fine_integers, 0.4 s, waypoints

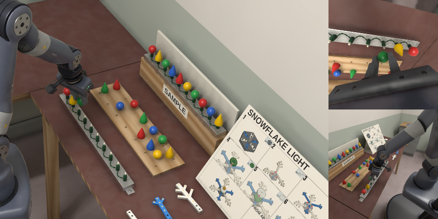R 387 273 895, 24 19 -95, -64 77 -1, 26. Camera 72 -1093 2113, 31 68 -66, 94 -32 11
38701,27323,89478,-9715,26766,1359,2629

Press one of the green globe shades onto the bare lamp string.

38131,27713,89375,-9771,26803,1397,0
